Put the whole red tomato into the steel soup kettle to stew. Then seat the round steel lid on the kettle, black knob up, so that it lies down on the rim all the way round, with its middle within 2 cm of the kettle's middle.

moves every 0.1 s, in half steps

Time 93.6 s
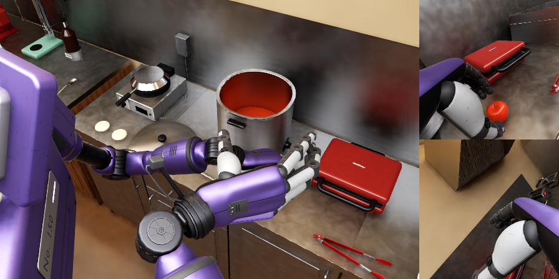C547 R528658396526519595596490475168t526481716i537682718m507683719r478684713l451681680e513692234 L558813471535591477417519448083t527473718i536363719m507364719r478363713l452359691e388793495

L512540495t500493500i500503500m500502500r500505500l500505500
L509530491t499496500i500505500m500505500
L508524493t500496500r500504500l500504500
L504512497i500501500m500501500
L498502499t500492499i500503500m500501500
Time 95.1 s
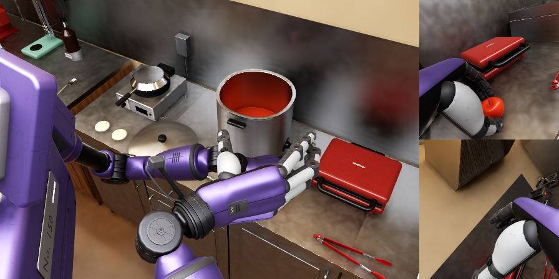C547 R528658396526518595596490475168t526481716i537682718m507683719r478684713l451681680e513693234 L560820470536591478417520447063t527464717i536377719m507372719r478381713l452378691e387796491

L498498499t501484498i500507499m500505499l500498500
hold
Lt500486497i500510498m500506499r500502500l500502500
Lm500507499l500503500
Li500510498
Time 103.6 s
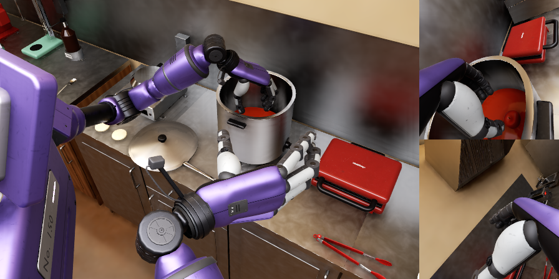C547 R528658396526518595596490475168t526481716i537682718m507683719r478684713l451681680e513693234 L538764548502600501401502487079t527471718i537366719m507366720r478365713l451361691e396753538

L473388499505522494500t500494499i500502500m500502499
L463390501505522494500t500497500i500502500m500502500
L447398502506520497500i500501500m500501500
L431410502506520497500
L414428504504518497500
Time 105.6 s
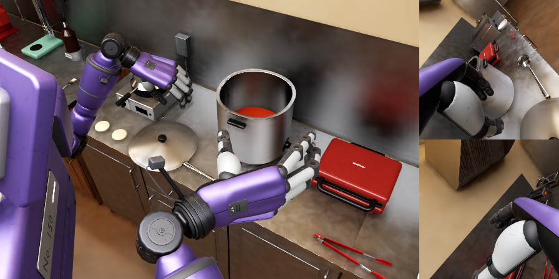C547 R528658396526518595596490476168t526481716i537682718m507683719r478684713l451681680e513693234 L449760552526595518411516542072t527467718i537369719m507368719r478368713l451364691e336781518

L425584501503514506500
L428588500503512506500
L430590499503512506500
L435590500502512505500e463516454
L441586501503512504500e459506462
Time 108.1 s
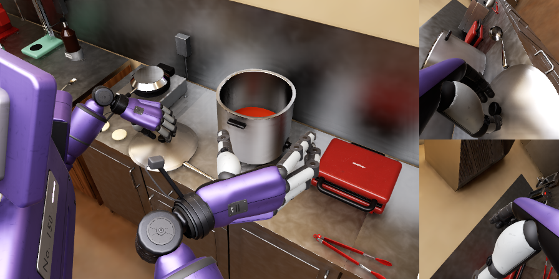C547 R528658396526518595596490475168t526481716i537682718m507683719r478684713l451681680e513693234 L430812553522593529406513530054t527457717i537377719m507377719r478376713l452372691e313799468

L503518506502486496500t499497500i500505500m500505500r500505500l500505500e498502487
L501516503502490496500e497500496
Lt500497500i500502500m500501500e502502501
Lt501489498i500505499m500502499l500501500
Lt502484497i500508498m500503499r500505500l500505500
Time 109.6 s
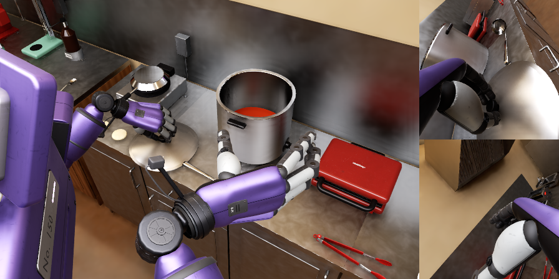C547 R528658396526518595596490475168t526481716i537682718m507683719r478684713l451681680e513693234 L429814554522593531404514524035t526446717i537385720m507386719r479390713l452386691e310798464

L473488504i499515496m501507498r500502500l500502500
L477476501
L488456498
L498436499
L503418499e526494570
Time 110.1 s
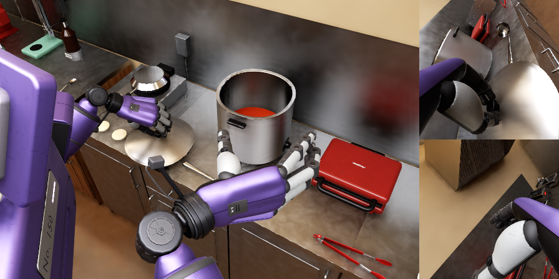C547 R528658396526518595596490475168t526481716i537682718m507683719r478684713l451681680e513693234 L426804554522592531404515524035t527447717i537385719m507387719r479391713l452388691e306796467

L504404497t500480494e533492583
L504394497e533486592
L503392499e533478601
L504390500e534472606
L504390500e537468610
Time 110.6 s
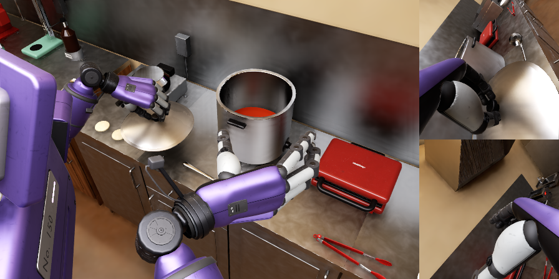C547 R528658396526518595596490475168t526481716i537682718m507683719r478684713l451681680e513693234 L427777554522592531404515524035t527447717i537385719m507387719r479391713l452388691e311792485

L504390500e541462612
L505390498500498500500e541454614
L512390499e544446618
L522392500e550438619
L536398501e555430619
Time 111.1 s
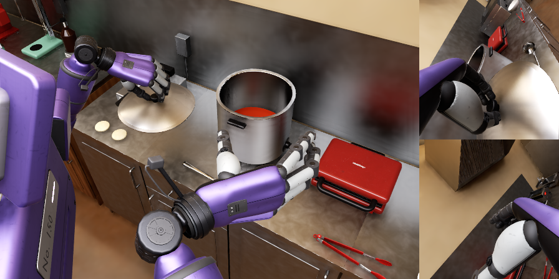C547 R527658396526518595596490475168t526481716i537682718m507683719r478684713l451681680e513693234 L432749554521593531404514523034t527447717i537385719m507387719r479391713l452388691e319781511

L552404500
L565416500
L576428502
L585446502
L594460502502500492500
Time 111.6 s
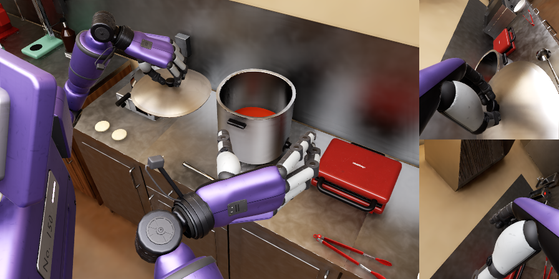C547 R528658396526518595596490475168t526481716i537682718m507683719r478684713l451681680e513693234 L450732555518594531403511522034t527447717i537385719m507386719r479391713l452388691e332759538

L598472502
L599482500
L599492500t499480495
L601498501502502488500
L601502501
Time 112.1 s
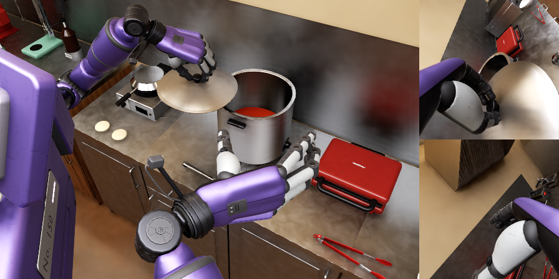C547 R527658396527518595596490475168t526481716i537682718m507683719r478684713l451681680e513692234 L481729556514594531403508521035t526447717i537386719m507386719r479391713l452388691e342738553

L602502499501502485500t502479494i500514497m500506498e548464521
L591500498
L575498499
L560498498e531492505
R494496499 L556500498e535500503
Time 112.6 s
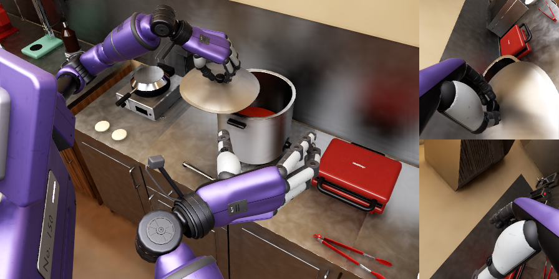C547 R528658396527518595596490475168t526481716i537682718m507683719r478684713l451681680e513692234 L503731557515594532402508521034t527447717i538386720m507386719r479391713l452388691e352721560

L555498499499502484500e547512497
L556500500e565534489
L559498499e579548483
L564500495e593552479
L572498497e602548474
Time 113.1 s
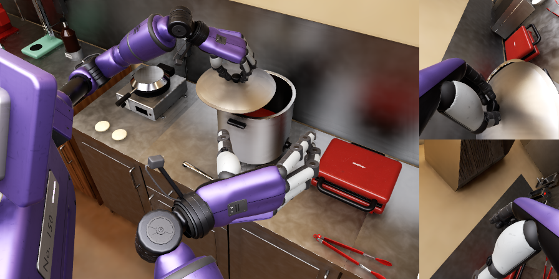C547 R527658396527518595596490475168t526481716i537682718m507683719r478684713l451681680e513693234 L520732557517594531403511520034t527447717i538386720m507386719r479391713l452388691e367724559

L576498497
L572498497
L561498496
L551496497
L537496494
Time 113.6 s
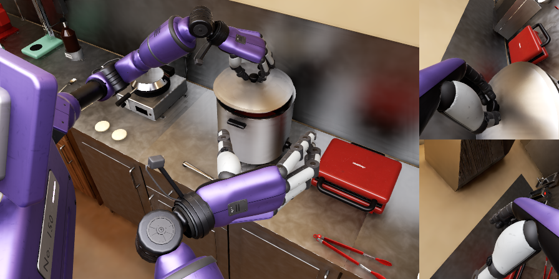C547 R528658396526518595596490475168t526481716i537682718m507683719r478684713l451681680e513692234 L537733558518594531403512521034t527447717i538386720m507386719r479391713l452388691e386728554

L516496495502500492500
hold
L496494495
hold
hold
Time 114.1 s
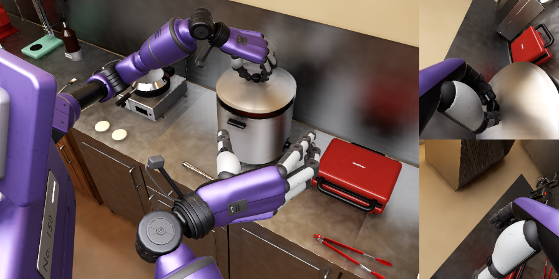C547 R527658396526518595596490475168t526481716i537682718m507683719r478684713l451681680e513693234 L539733557520593531403514521034t527447717i538386720m507386719r479391713l452388691e387729553

L498506499501502498500
L496516498
L496520500500502500500
L496516500
L496514500
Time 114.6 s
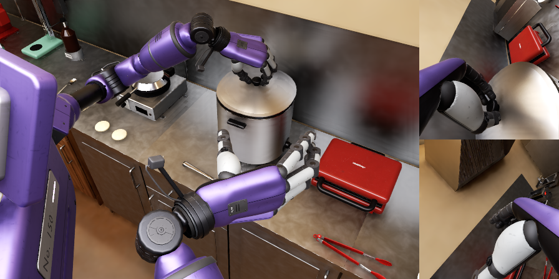C547 R528658396526518595596490475168t526481716i537682718m507683719r478684713l451681680e513693234 L539738557521593531404514522034t527447717i538386720m507386719r479391713l452388691e385731553

L496514498
L496510500
L496506500
L494502499
hold
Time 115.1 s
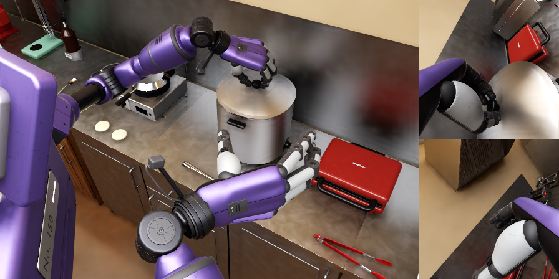C547 R528658396526518595596490475168t526481716i537682718m507683719r478684713l451681680e513693234 L539741557521593531404515522034t527447717i538386720m507386719r479391713l452388691e384732553

hold
hold
hold
hold
L497498501t500490497i499507498m500503499
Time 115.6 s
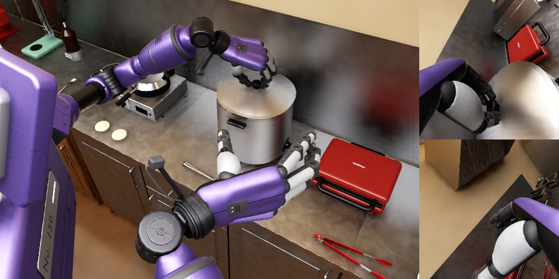C547 R528658396526518595596490475168t526481716i537682718m507683719r478684713l451681680e513693234 L539741557521593531404514522034t527447717i538386720m507386719r479391713l452388691e384732553

Lt500501500i500501500m500501500
Lt500501500i500498500m500498500r500498500l500498500
Lt500502500i500497500m500497500r500497500l500497500
Lt500503500i500496500m500496500r500495500l500495500
Lt500508500i500493500m500493500r500488500l500488500
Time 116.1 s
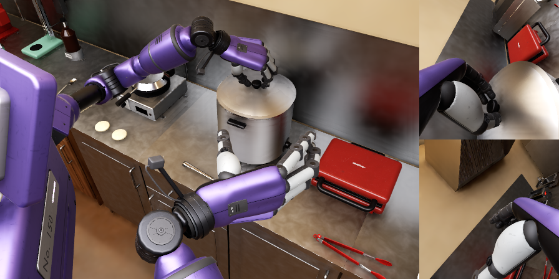C547 R527658396526518595596490475168t526481716i537682718m507683719r478684713l451681680e513693234 L539741557521593531404514522043t527451717i538381720m507382719r479387713l452383691e384732553

L496500500t500508501r500488500l500488500
Lt499506500i499497499
Ll500498500
hold
L496488500t500507500i500493500m500493500r500493500l500493500
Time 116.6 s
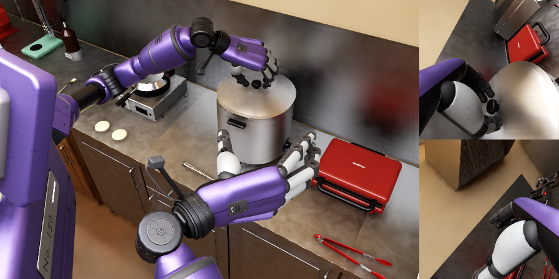C547 R528658396526518595596490475168t526481716i537682718m507683719r478684713l451681680e513693234 L539741557521593531404514522056t526459717i537377719m507377719r478376713l452373691e384732553

L494466499t500511500i500489500m500489500r500489500l500489500
L491442495
L486424493
L471422482
L452426470
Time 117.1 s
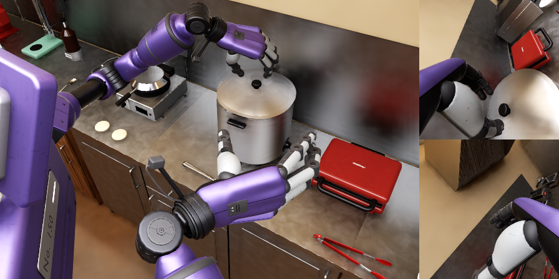C547 R528658396526518595596490475168t526481716i537682718m507683719r478684713l451681680e513693234 L535724554521592532404515522077t526469717i537366719m507366719r478365713l451362691e387727555

L438436463
L434450463
L437464465
L446474469
L461482480
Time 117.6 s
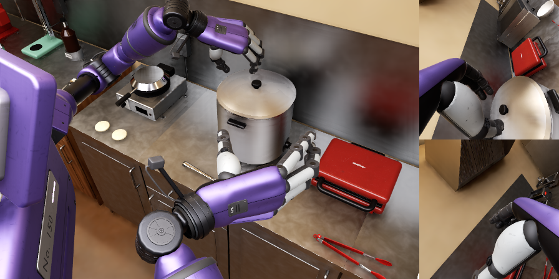C547 R528658396526518595596490476168t526481716i537682718m507683719r478684713l451681680e513693234 L520712545523592533404516522077t526469717i537366719m507366719r478365713l451362691e378721558

hold
hold
hold
hold
hold
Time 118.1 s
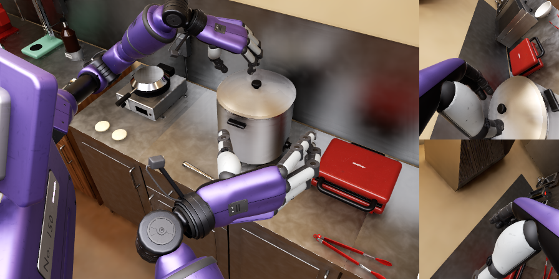C547 R528658396526518595596490475168t526481716i537682718m507683719r478684713l451681680e513693234 L519713544521593531404514522077t526469717i537366719m507366719r478365713l451362691e378720558

hold
L491496500
hold
hold
hold
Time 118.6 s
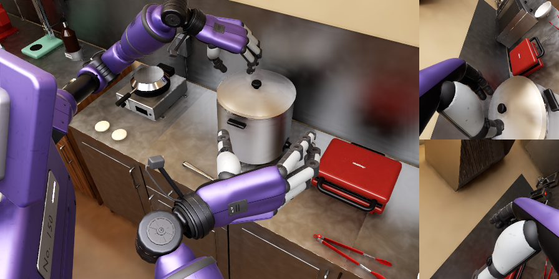C547 R528658396526518595596490475168t526481716i537682718m507683719r478684713l451681680e513693234 L518712544521593531404514522077t526469717i537366719m507366719r478365713l451362691e378720559

L496500500
hold
hold
hold
hold
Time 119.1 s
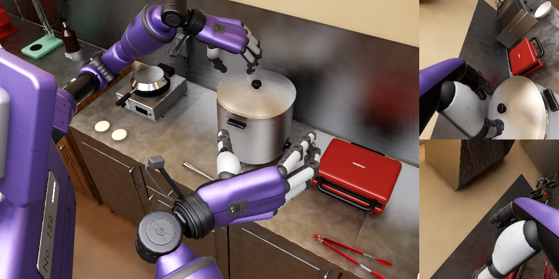C547 R528658396526518595596490475168t526481716i537682718m507683719r478684713l451681680e513693234 L518712544521593531404514522077t526469717i537366719m507366719r478365713l451362691e378720559

hold
hold
hold
hold
hold
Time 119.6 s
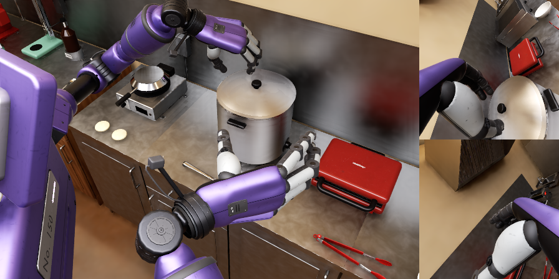C547 R528658396526518595596490475168t526481716i537682718m507683719r478684713l451681680e513693234 L518712544521593531404514522077t526469717i537366719m507366719r478365713l451362691e378720559

hold
hold
